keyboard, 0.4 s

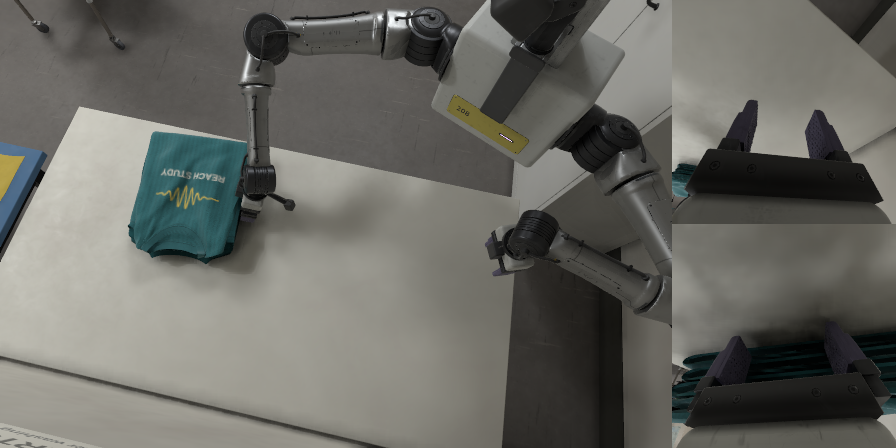R -205 1116 462, -27 96 4, -12 1 -99, 92. L 414 938 256, 0 100 0, 13 0 -99, 60. Base. Camera 1138, 3 94 34, 100 -3 0

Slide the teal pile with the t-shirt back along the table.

R> a26 w4
